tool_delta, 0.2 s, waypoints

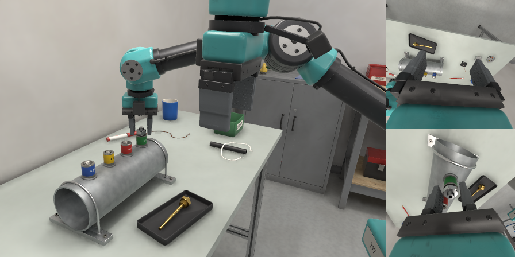R -139 308 793, 0 100 0, 100 0 7, 37. L 55 117 389, 0 100 0, -44 0 -90, 94. Camera 1305, 1 35 94, 100 -4 0

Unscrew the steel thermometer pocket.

R500500500500500552500
